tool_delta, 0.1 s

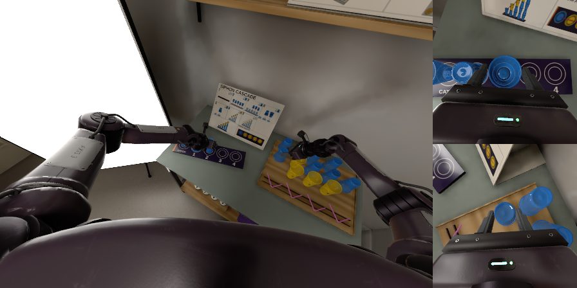R 397 713 433, -35 83 42, 77 0 64, 47. L -45 713 493, 19 83 53, 94 0 -34, 78. Base. Camera 1562, 0 83 56, 100 0 0

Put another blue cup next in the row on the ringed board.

R497500504500500500499 L500500500 B500500500
